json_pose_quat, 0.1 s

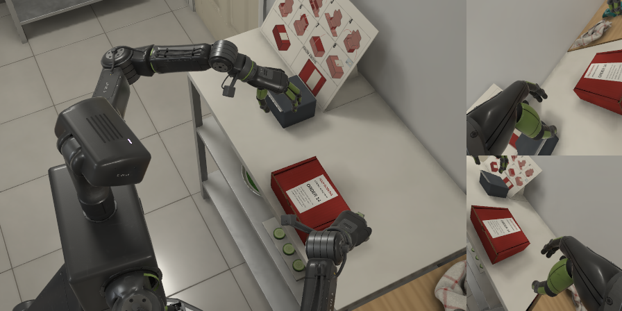R 521 -126 1021, 13 9 -99, 81 56 16, 60, tips 15 9 124, 24 84 125, 6 84 125, -10 40 66, -21 39 59. L 533 296 1026, 24 -11 -97, -87 41 -26, 60, tips 15 -9 125, 24 -84 125, 6 -84 125, -10 -40 66, -21 -39 60. Base. Camera 89 -696 2244, 18 58 -80, 95 -32 -2
{"right": {"position": [0.521, -0.126, 1.021], "rotation": [0.038, 0.463, 0.883, 0.070], "gripper": 0.060, "thumb": [0.015, 0.009, 0.124], "index": [0.024, 0.084, 0.125], "middle": [0.006, 0.084, 0.125], "ring": [-0.010, 0.040, 0.066], "little": [-0.021, 0.039, 0.059]}, "left": {"position": [0.533, 0.296, 1.026], "rotation": [0.072, -0.532, 0.836, -0.111], "gripper": 0.060, "thumb": [0.015, -0.009, 0.125], "index": [0.024, -0.084, 0.125], "middle": [0.006, -0.084, 0.125], "ring": [-0.010, -0.040, 0.066], "little": [-0.021, -0.039, 0.060]}, "base": [0.000, 0.000, 0.000]}

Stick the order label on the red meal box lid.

{"done": true}
